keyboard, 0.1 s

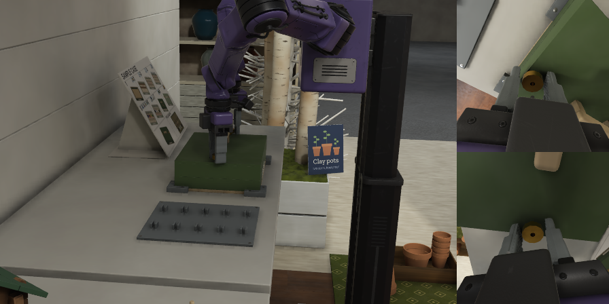R 10 442 1761, 0 100 0, -98 0 -21, 37. L -21 442 1481, 0 100 0, -33 0 94, 37. Base. Camera 533, 0 28 96, 100 -2 0

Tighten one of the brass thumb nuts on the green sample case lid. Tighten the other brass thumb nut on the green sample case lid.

-
